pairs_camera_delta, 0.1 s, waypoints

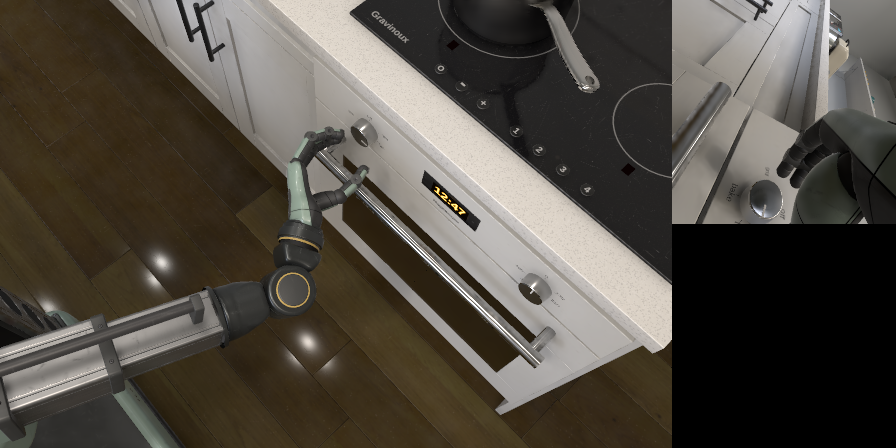R 18 -102 935, 78 -58 26, -62 -76 17, 48, tips 15 16 124, 21 80 125, 4 78 125, -12 74 122. Camera 1634, 0 -40 -92

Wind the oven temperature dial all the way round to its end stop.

position x=+40 y=+101 z=-44 rotation rx=-25.6 ry=+21.7 rz=-9.5 grip=+9 thumb thumb_x=+0 thumb_y=-5 thumb_z=+1 index index_x=+0 index_y=+4 index_z=+0 middle middle_x=+0 middle_y=+6 middle_z=+0 ring ring_x=+0 ring_y=+10 ring_z=+0
